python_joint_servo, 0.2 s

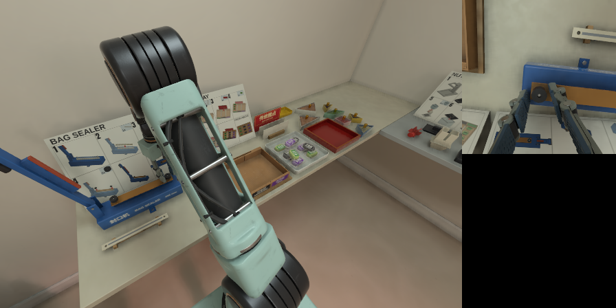R joints -12 34 -10 96 7 50 156, 549 37 106, 0 0 -100, -38 93 0, 36. Torso joints 351. Base. Camera -9 90 673, 62 -40 -68, -54 -84 0
arm.servo_j([-0.207, 0.598, -0.181, 1.676, 0.130, 0.876, 2.730])
arm.gripper.move(0.036)
torso.move(0.351)
base.move(0.000, 0.000, 0.000)

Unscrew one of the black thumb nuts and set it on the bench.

arm.servo_j([-0.208, 0.599, -0.182, 1.677, 0.131, 0.874, 2.731])
arm.gripper.move(0.000)
